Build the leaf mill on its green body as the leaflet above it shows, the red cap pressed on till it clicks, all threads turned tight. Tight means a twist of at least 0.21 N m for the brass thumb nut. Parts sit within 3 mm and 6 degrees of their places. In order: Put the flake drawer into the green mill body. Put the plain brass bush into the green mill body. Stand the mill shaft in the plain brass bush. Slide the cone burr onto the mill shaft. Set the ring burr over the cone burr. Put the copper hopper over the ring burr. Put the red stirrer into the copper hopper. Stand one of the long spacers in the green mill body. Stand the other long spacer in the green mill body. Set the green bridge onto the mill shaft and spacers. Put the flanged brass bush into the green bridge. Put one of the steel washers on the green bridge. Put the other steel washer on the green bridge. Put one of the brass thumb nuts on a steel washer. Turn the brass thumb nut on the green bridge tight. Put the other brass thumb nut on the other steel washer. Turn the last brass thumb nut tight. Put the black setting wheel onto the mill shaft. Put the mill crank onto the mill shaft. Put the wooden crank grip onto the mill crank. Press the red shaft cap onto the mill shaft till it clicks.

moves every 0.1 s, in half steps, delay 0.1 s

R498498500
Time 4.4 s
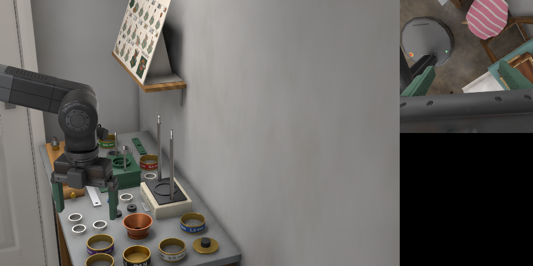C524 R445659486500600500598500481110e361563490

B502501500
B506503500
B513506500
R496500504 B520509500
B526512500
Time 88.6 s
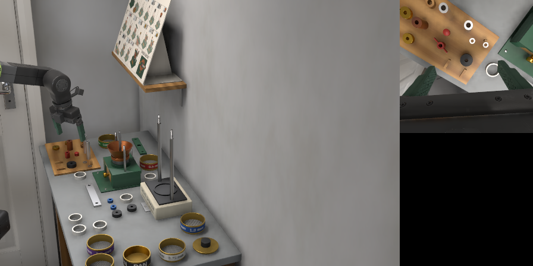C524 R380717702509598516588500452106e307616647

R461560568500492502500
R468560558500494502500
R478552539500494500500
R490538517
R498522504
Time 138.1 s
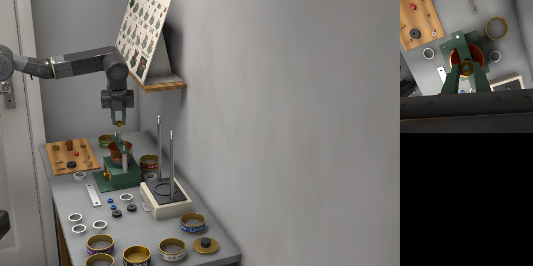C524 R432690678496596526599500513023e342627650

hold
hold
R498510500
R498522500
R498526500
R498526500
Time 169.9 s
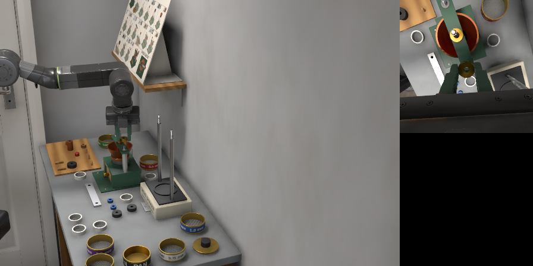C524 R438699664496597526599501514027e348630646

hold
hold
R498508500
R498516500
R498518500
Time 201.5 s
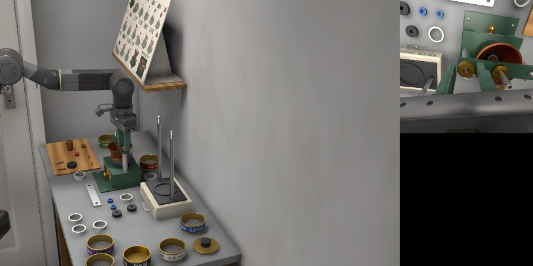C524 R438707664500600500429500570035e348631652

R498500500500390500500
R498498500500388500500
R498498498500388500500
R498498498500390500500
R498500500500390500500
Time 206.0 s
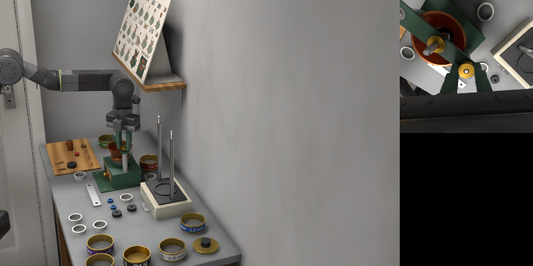C524 R438708664500600500585500447025e348631652

R498498500500612500500
R498498500500612500500
R498498500500610500500
R498498500500610500500
R498498500500612500500
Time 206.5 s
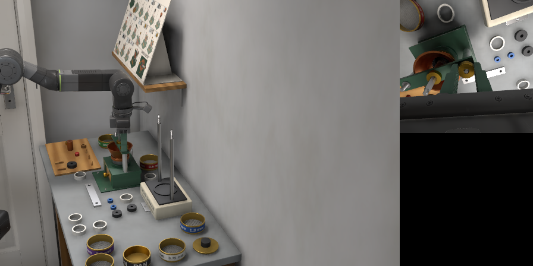C524 R438708664500600500495500400025e348631652

R498498500500612500500
R498498500500610500500
R498498500500610500500
R498498500500612500500
R498498500500612500500
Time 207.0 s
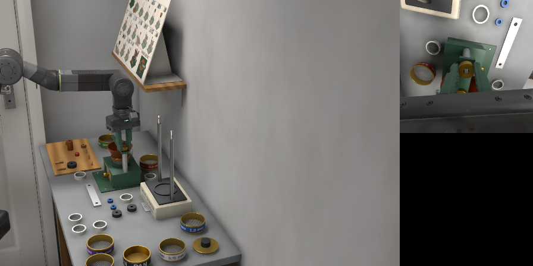C524 R438708664500600500415500447025e348631652

R498498500500612500500
R498498500500588500500
R498498498500542500504
R498498498500512500500
hold
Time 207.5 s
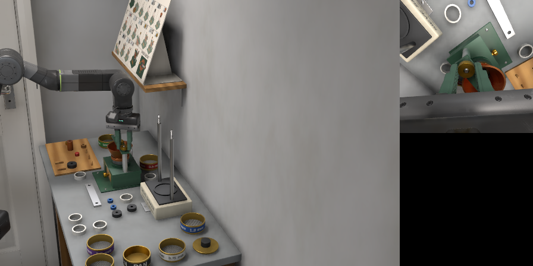C524 R438708664500600500401500514027e348631652

hold
hold
hold
R498498500500500500515
hold
hold
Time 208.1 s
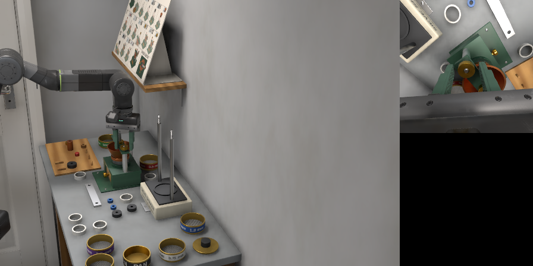C524 R438708664500600500401500515042e348631652

hold
R498492500
R498478498
R486462503500492498500
R467446510498478498500
R440456518496460500500
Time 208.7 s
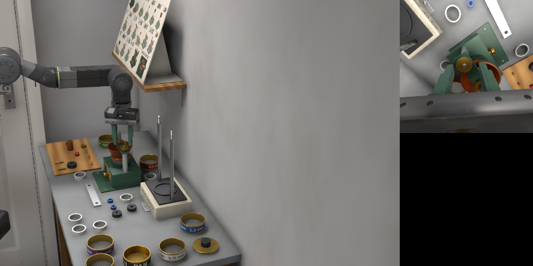C524 R435700665500600499400500507042e344628652

R416490527496444500500
R405516532494434501500
R401524534494430499500
R401526534496430498500
R401524532496432498500
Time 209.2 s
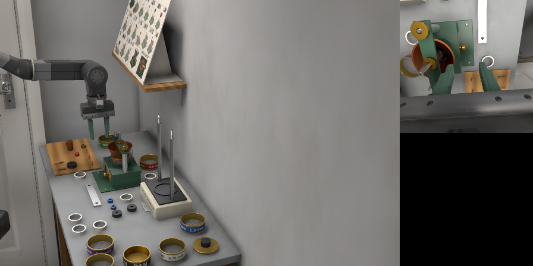C524 R413703673503600495411500454042e327621651

R403526536496430496500
R406528540498426496500
R410528546498424496500
R415528553498422496500
R424528558500420496500
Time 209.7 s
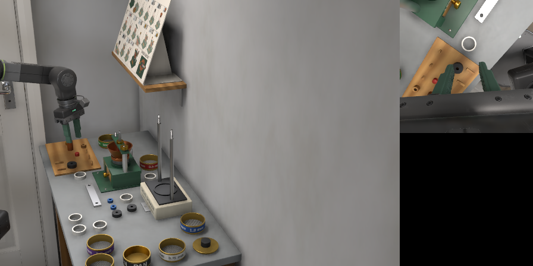C524 R385711686511599496470500405042e306616645

R434530561499420494500
R445530568501420494500
R456530575502418496500
R466530578504418496500
R476530583504420496500
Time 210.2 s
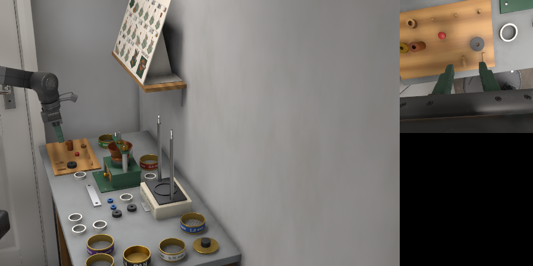C524 R371720705515599508547500412042e303616646

R485530586506420495500
R491530589506420497500
R493528591506420497500
R496530593508420497500
R495530589508422499500
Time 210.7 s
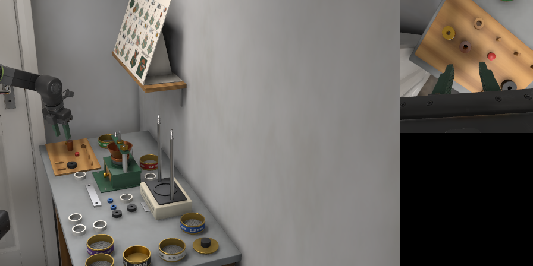C524 R368728730507597521595500470042e311620661

R495526583506426499500
R497524563506444499500
R498522534504468500500
R499514512502486500500
R500506502
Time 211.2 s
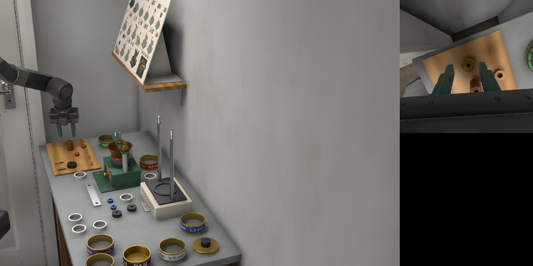C524 R367735744497597525599500513042e317625673

hold
R500498498
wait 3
R500498498
hold
hold
R500508496
R502518496
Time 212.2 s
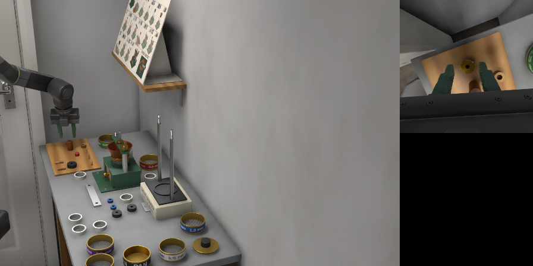C524 R367735744497597526599500513042e318625673

R502526496
R502530498
R500526498
R500516498
R498508498
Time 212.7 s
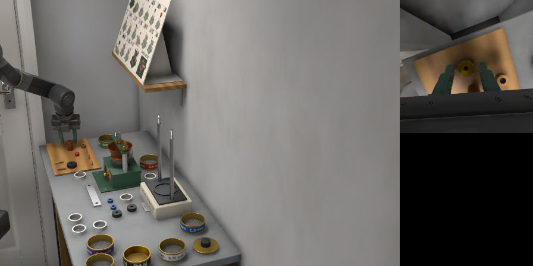C524 R368742743497597526599500513042e320626676

R498502498
hold
hold
R500498498500500500495
hold
hold
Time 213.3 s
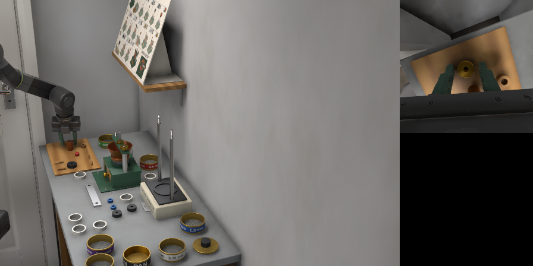C524 R368743743497597526599500513037e320627677

R498498500500500500495
hold
R498498498500500500495
hold
R498498498500500500495
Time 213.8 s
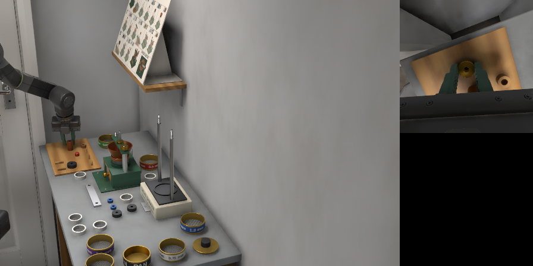C524 R368743743497597525599500513027e320627677

hold
hold
hold
R500498498502500500495
hold
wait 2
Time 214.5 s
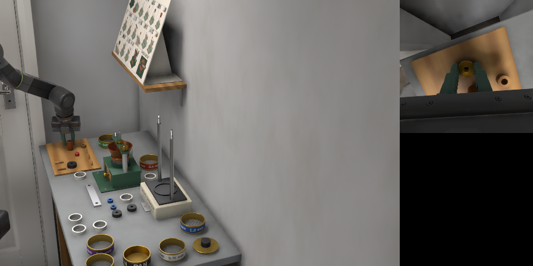C524 R368743743497596526599500513026e320627677

R498486500
R500470498
R509446489500498500500
R522428478500496500500
R542428461500494500500
